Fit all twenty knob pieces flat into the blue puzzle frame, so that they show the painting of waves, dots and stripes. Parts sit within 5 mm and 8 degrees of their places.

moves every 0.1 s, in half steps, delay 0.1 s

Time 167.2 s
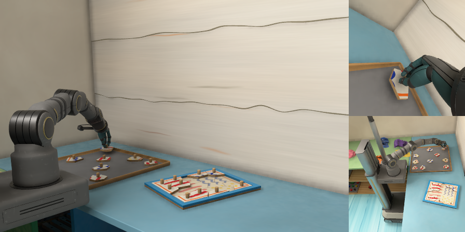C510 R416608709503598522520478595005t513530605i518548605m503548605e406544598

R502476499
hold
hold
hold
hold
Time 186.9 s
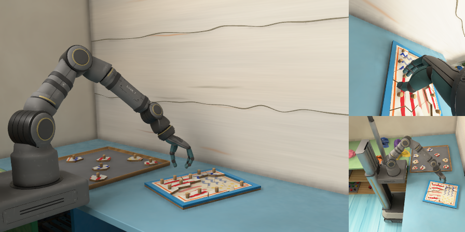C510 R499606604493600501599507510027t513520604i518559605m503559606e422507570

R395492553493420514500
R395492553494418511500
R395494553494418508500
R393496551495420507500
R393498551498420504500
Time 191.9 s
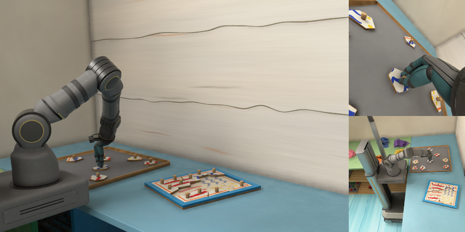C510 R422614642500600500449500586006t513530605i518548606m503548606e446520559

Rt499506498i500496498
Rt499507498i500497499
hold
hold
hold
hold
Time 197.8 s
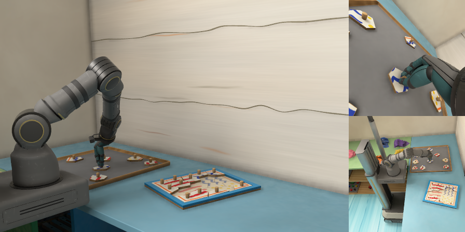C510 R423614642500600500448500586005t513530605i517547605m503547605e447520559

R500480500
R502464499
R502454499
R502456499
R500464500
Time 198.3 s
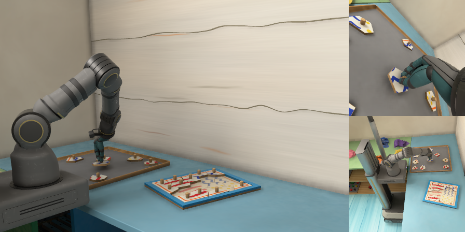C510 R423608642500600500448500586005t513530605i517547605m503547605e446518557

R500478500
hold
hold
hold
R507498496500504500500
R516498494499510498500
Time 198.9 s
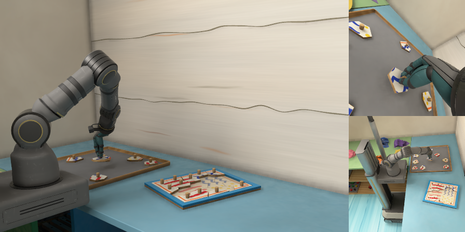C510 R423604642500600500448500586005t513530605i517547605m503547605e444516555

R538496485497526497500
R562496477495544497500
R586496467492560497500
R602496461490570498500
R609494457490576498500
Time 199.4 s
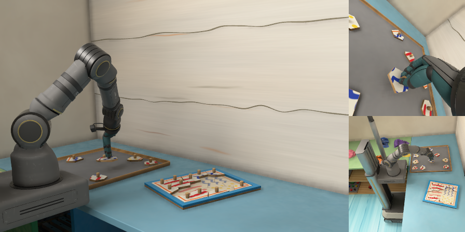C510 R436604637501600495479505598005t513530605i517547605m503547605e438508552

R612494458490578498500
R612494458490578498500
R613494456492578499500
R615494458493578501500
R613496456494578500500
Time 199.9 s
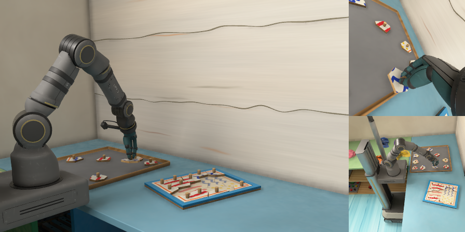C510 R459603627496599489535512593005t513530605i517547605m503547605e428502554

R613498456497578500500
R613498456500578497500
R613498456502578496500
R612500455502578493500
R612502455502578490500
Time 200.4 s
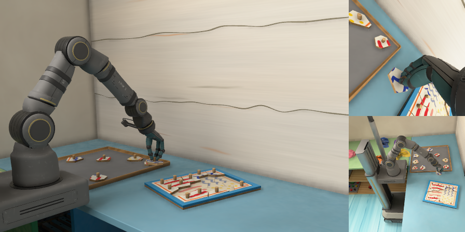C510 R483603617491599493580512558005t513530605i517547605m503547605e424503562

R611504453502578490500
R612504455501578489500
R612504455501578489500
R611504456499578487500e514562562
R608504456499578487500
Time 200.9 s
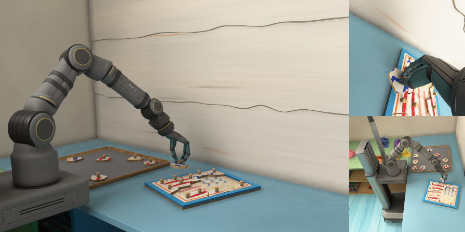C510 R506603608495600499600505505005t513530605i517547605m503547605e424512575

R602506458498574489500
R595508462496566490500
R576512471496554493500
R557514477496540495500
R535514485499526498500
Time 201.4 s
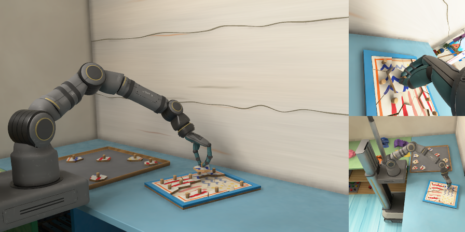C510 R525605600500600498592499460005t513530605i517547605m503547605e432528582

R520510490
R509504495500506500500
hold
hold
hold
R502510499
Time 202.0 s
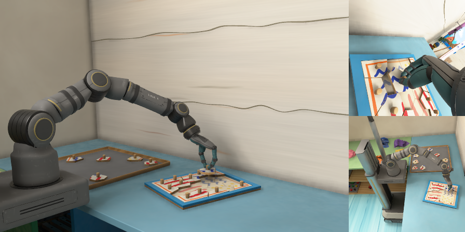C510 R527606599500600497589498454005t513530605i517547605m503547605e435531582

R502522499503500500500
R502528499
R502526499
R500520500
R500516500
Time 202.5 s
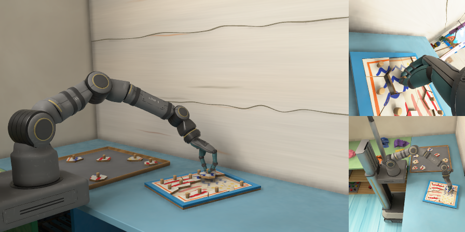C510 R528611599500600499589499454005t513530605i517547605m503547605e436533583

R498512501
R495508504
R495504507
R497504505
R498504504
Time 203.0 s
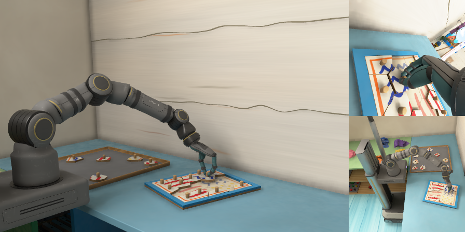C510 R527613599500600499589499454005t513530605i517547605m503547605e435534583

R498506501
hold
hold
hold
hold
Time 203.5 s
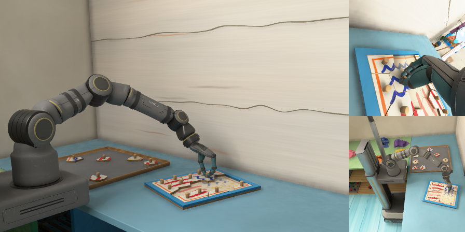C510 R527614600501600499589499454005t513530604i517547605m503547606e435535584

hold
Rt497487499i499507500m500507499
Rt498488499
Rt499487499i498507499m501507499
R502500499t499492500i500507499m501508500
Rt499498500i501507500m500507500
Rt499501501i502505501m499505501
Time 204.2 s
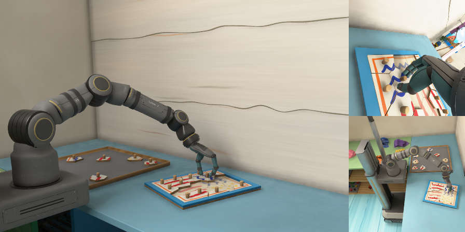C510 R527614600500600499589499454027t511517604i516556604m504557604e435535584

Rt500503501
hold
hold
hold
R500484500t502501500i500499500m500498500
R500470500
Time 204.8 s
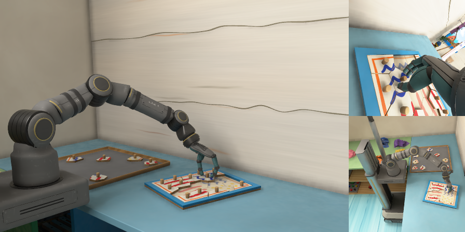C510 R527614600500600499589499454028t511519605i518560605m503560605e435535583

R498458501500498500500
R492458507498496501500
R476468521498490501500
R455480542500482500500
R429490568500472500500
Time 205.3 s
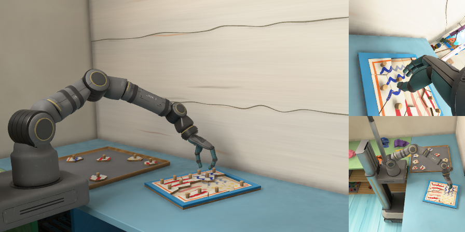C510 R523606603500600498591499459027t512520605i518559605m503559605e432529583

R408496589500464500500
R394498601501458502500
R388500606501456502500
R388500606501456502500
R388500606501456502500
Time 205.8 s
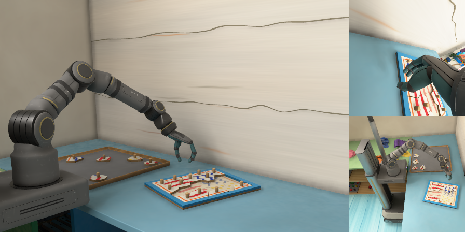C510 R502606624501600499599499487027t512520605i518559605m503559605e418522587

R388500606501456502500
R388500606501456502500
R388500606500454500500
R388498606500454500500
R388498606501456502500
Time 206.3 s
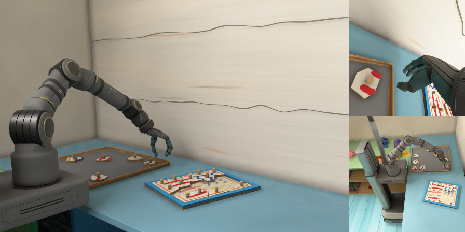C510 R479606648501600499598499520027t512520605i518559605m503559605e407521589

R391500606501456502500
R397502598501458502500
R406506590501462502500
R424510572501470502500
R441514554501476502500
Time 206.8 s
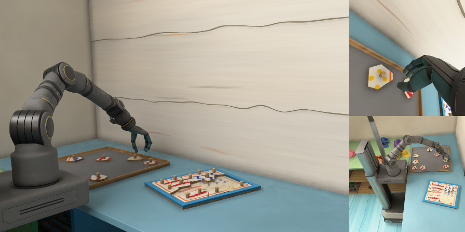C510 R458607669500600500588500548027t512520605i518559605m503559605e403525592

R464514534
R482510519500492500500
hold
R498502501
hold
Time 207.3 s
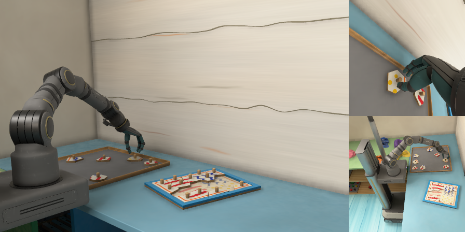C510 R453609674500600499585500553027t512520605i518559605m503559605e402527594

R502498499
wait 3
R502510499
R502518499501500502500
R502526499
R502524499
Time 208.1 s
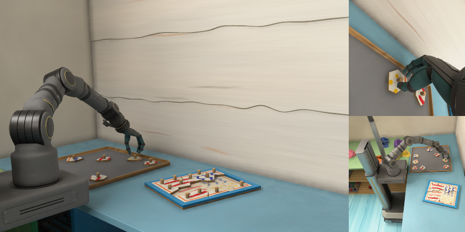C510 R453611674500600500585500553027t512520605i518559605m503559605e402529594

R502518499
hold
hold
hold
Rt501507500i500494500m500494500
R502498499t501511500i500493501m500493501
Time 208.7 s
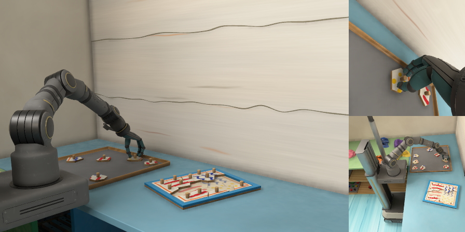C510 R453614674500600500585500553026t512520605i518559605m503558605e403530595

Rm500492501
Ri500493500m500493500
hold
Rm500497499
Rt500502499i500498500m501497498
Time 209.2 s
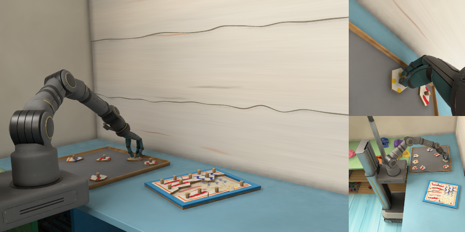C510 R453614674500600500585500553007t513529605i518549606m503549606e403530595

Rt500504499m501496497
Rm501495497
Rt499505498i500498499
Rt499506498
Rt498507498i500497499m499495498
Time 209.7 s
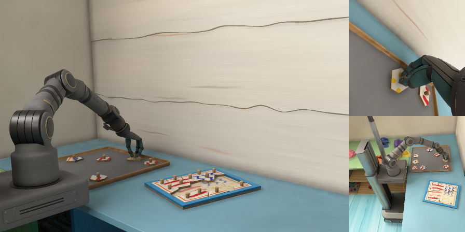C510 R453614674500600500585500553005t514530605i518548605m504548605e403530595

hold
hold
hold
hold
hold
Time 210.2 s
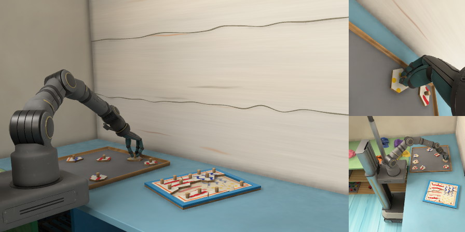C510 R453614674500600500585500553004t513531605i518547605m502548605e403530595

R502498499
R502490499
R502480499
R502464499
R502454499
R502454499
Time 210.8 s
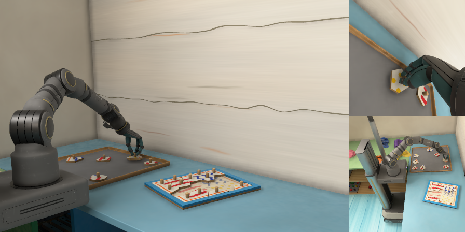C510 R453610674500600500585500553004t513531604i518547605m502547605e403527593

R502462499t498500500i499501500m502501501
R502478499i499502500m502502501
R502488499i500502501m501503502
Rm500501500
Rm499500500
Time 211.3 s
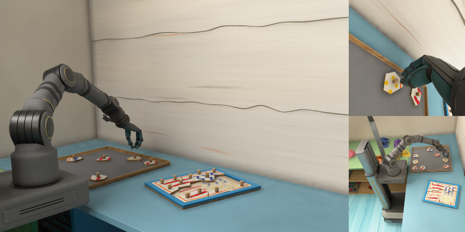C510 R453604674500600500585500553004t511531604i517549606m504548606e403525592

hold
hold
R500518500t502495500i500504499m500505500
R500532500t502489500i500510499m500510500
R500532500m500510500
hold
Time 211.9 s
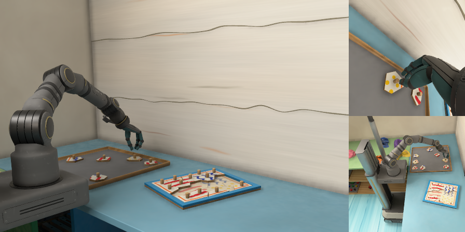C510 R453607674500600500585500553016t512525605i518554605m503554605e403527593

hold
hold
Rt500499500
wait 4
R500510500
R500520500
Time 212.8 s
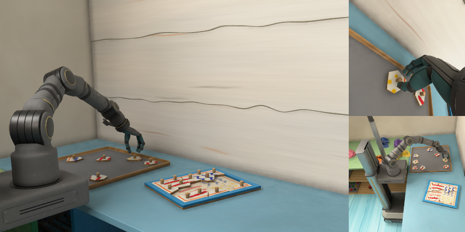C510 R453609674500600500585500553026t513520604i518558605m503559605e402528594

R500526500
R502524499
R502516499
hold
hold
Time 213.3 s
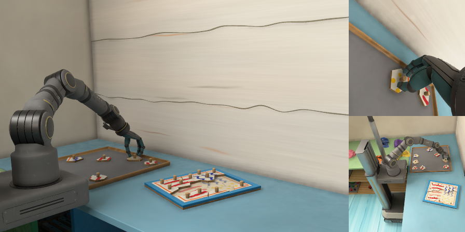C510 R453614674500600500585500553026t513520604i518558605m503559605e402530595

hold
Rt501506500i500494500m500495500
Rt501511500m500492500
Rt501510500i500493500m500492500
Ri500493500m500493500
hold
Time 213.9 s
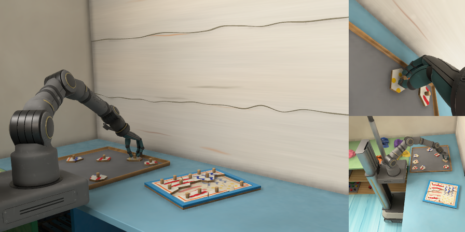C510 R453614674500600500585500553012t514528605i518553605m503552606e402530595

hold
Rm500497499
Rt499503500m501496498
Rt499504499i500498500m501495497
Rt498505499m501494497
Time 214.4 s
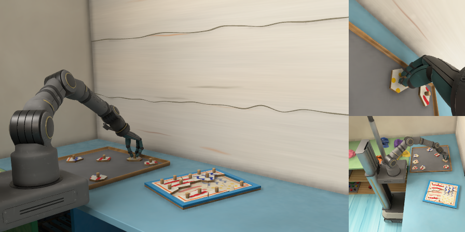C510 R453614674500600500585500553005t514530605i518548605m504548605e402530595

Rt498506498
Ri499498500m500495498
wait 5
R502498499
R502490499
R502480499
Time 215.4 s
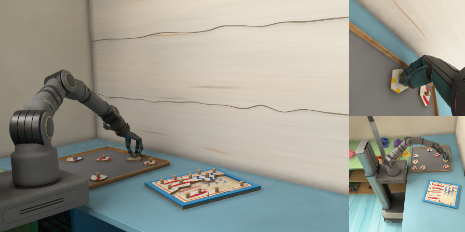C510 R453614674500600500585500553005t513530605i517547606m504548605e402530595

R502464499
R502454499
R502454499
R502462499
hold
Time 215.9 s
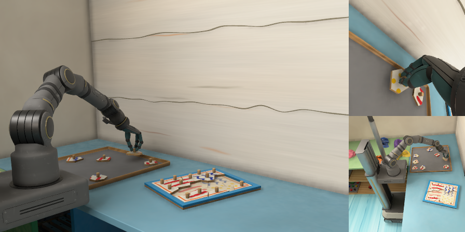C510 R453606674500600500585500553005t513530605i517547606m504548605e402526593

R502488499
hold
hold
hold
R506498492
R517498483500502500500
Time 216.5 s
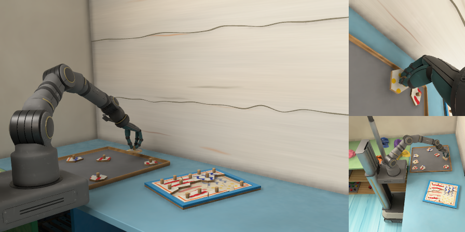C510 R453604674500600500585500553005t513530605i517547606m504548605e402525592

R540498457500506500500
R564498430500510500500
R587498402501514502500
R604498385501516502500
R612498375500518503500
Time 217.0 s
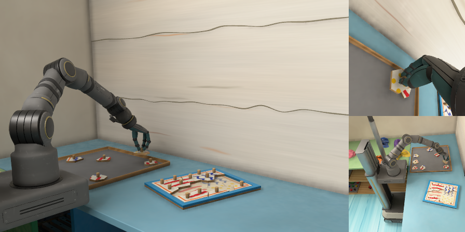C510 R466604659499600501588500547005t513530605i517547606m504548605e406518587

R615498373500520503500
R615498373500520503500
R615498373501520502500
R615498373501518502500
R613498371501518502500
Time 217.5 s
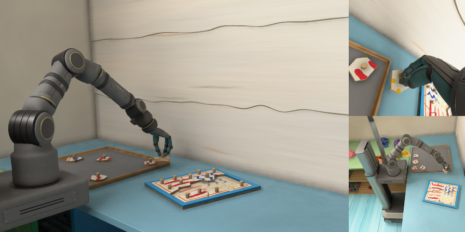C510 R490604631498600502594501534005t513530605i517547606m504548605e417511578

R613498371500518500500
R613498371500520500500
R615498373500520500500
R613498374501520502500
R613500374502520499500
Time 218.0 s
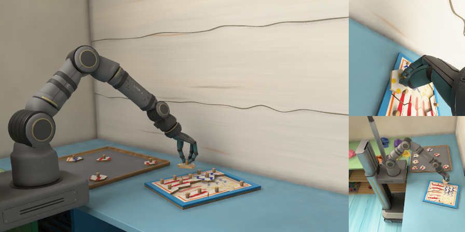C510 R511604607498600502598502522005t513530605i517547606m504548605e429510570

R612500375503518497500
R604502382502518496500
R594506391503516495500
R577510411503514495500
R558512433502510496500
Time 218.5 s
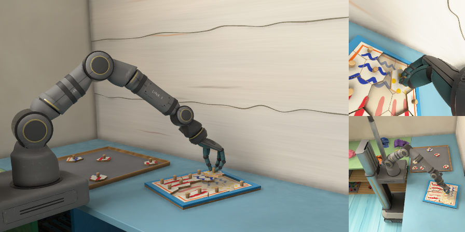C510 R534605579500600504600499508005t513530605i517547606m504548605e444516555

R537510457500506497500
R521508476
hold
hold
hold
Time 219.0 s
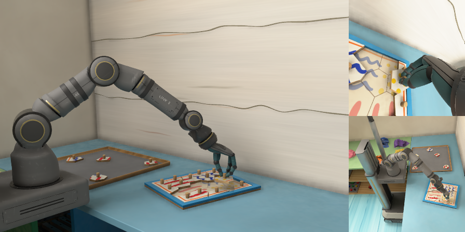C510 R539606573502600504600498506005t513530605i517547606m504548605e448518553

hold
hold
hold
R498500501
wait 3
R500510500
R502520499503502500500
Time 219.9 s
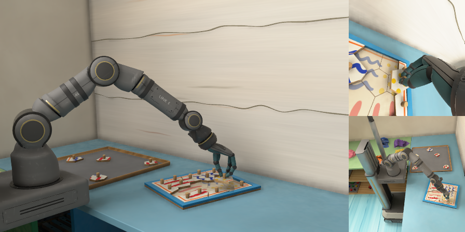C510 R539607574502600504600498506005t513530605i517547606m504548605e448518553

R503526500
R503524500
R500520500
R500518500
R502512496
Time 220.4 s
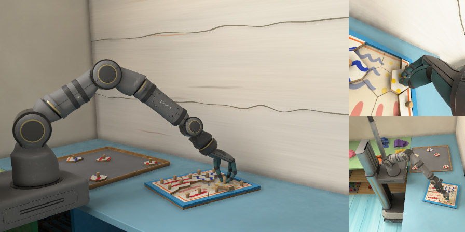C510 R539612574502600506600498505005t513530605i517547606m504548605e449521553

R503508492
R505506490
R503504492
R502506496
R500506497
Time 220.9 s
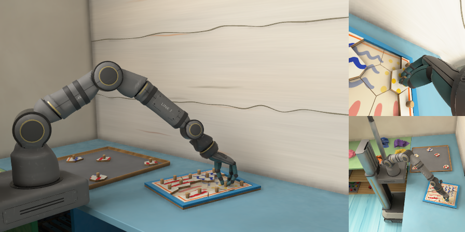C510 R540613572502600506600498505005t513530605i517547606m504548605e450522553

hold
R500502500
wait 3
Rt497488499i499507500m500507499
Rt498489499m501507499
Rt499488499i498507500m501507499
Rt499490499i500507500m500509500
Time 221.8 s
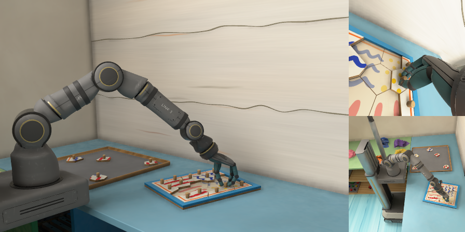C510 R540614572502600506600498505018t511522604i516553606m504553604e450522553

Rt499497500i501507500m499507501
Rt499501500m499505501
Rm499501501
Ri501501499
hold
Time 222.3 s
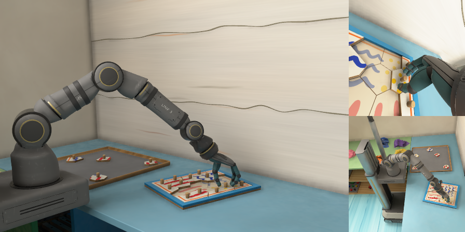C510 R540614572502600506600498505029t510519604i518560605m503560605e450522553

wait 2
R500484500t503501501i500499500m500499500
R500470500t503503500i500498500
R498458501500498500500t502501500i500499500
R491456505498496501500t501504500i500498500m500498500
R470466521498486504500t500499500i500500501m500499500
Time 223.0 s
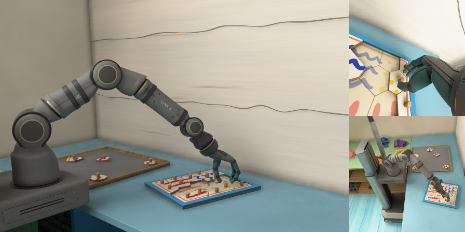C510 R540609572502600506600498505026t513520604i518559605m503559605e449519552

R442478540498472507500
R410488561498456510500i500501500m500501500
R384492578496444511500
R368494589495436510500
R361496593495434510500
